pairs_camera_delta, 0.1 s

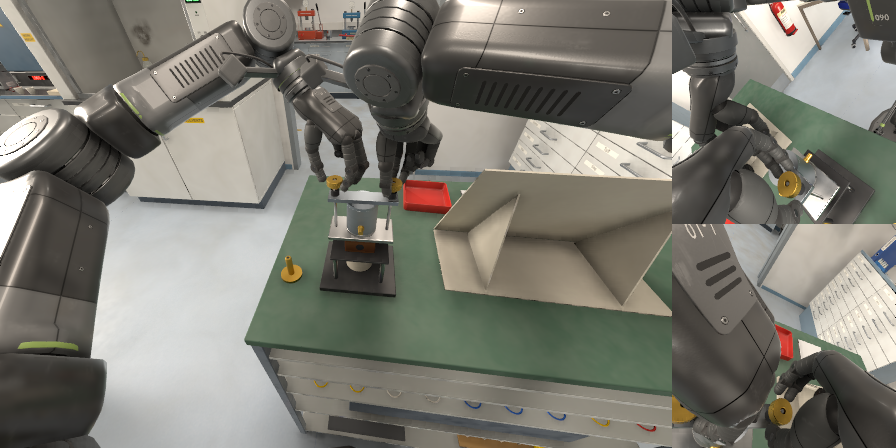R 96 -71 422, 2 75 66, 53 -57 63, 33, tips 15 23 124, 24 71 126, 6 71 125, -10 40 65, -22 39 58. L -3 -79 432, 2 75 66, -88 -29 37, 32, tips 15 -23 124, 23 -71 125, 6 -70 125, -10 -40 66, -22 -39 59. Base. Head 18 37. Camera 464, -2 -75 -66

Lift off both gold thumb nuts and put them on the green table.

R: position x=+0 y=+0 z=+0 rotation rx=-0.1 ry=+2.9 rz=+2.5 grip=-1 thumb thumb_x=+0 thumb_y=+0 thumb_z=+0 index index_x=+0 index_y=-1 index_z=+0 middle middle_x=+0 middle_y=-1 middle_z=+0 ring ring_x=+0 ring_y=+0 ring_z=+1 little little_x=+1 little_y=+0 little_z=+1 | L: position x=+0 y=+0 z=+0 rotation rx=+0.0 ry=+2.7 rz=+2.4 thumb thumb_x=+0 thumb_y=+0 thumb_z=+0 index index_x=+0 index_y=+0 index_z=+0 middle middle_x=+0 middle_y=+1 middle_z=+0 ring ring_x=+0 ring_y=+0 ring_z=+1 little little_x=+0 little_y=+0 little_z=+0
